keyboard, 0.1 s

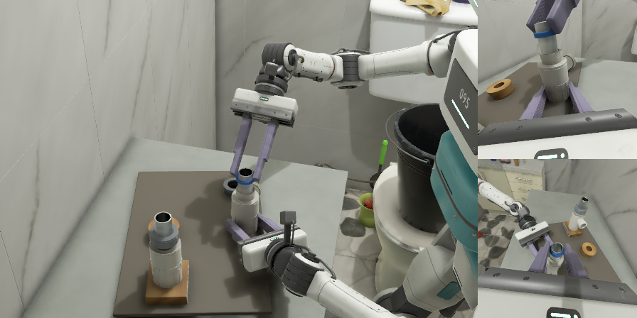R 26 691 923, -27 64 -72, -94 -1 34, 37. L 26 826 922, -38 31 87, 92 0 40, 54. Base. Camera 852, 1 58 81, 100 -2 0

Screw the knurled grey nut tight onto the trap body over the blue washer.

R> f2 e4 x10 L> x10
